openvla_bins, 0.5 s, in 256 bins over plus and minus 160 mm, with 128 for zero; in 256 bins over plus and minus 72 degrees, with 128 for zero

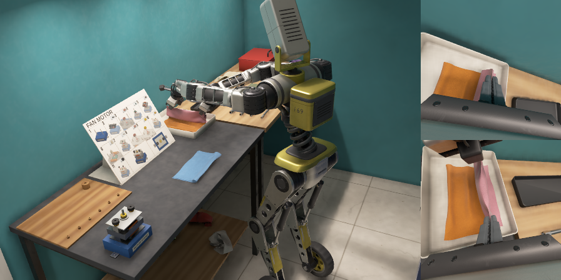R -45 -147 2147, -31 43 84, 45 -72 53, 3. L -215 -182 2237, -31 43 85, 45 -72 53, 2. Base. Camera 970, -7 -88 -47

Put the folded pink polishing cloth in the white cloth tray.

119 157 122 122 125 131 12 118 158 120 121 126 130 0 128 128 128
